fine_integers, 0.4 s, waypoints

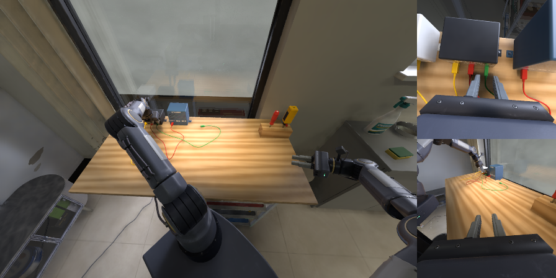R 568 45 150, -32 88 -34, 94 34 -1, 24. L 260 842 65, 32 31 -90, 70 -72 0, 29. Base. Camera 27 60 701, 46 48 -75, 73 -69 0
56808,4471,14952,-11557,-16382,-8043,2422,26040,84163,6519,-26879,-10919,-6253,2872,0,0,0

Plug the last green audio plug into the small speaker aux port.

47729,13635,14865,-11553,-16396,-8030,2422,27204,75016,10149,-24624,-16279,-4785,2872,6,3,-1
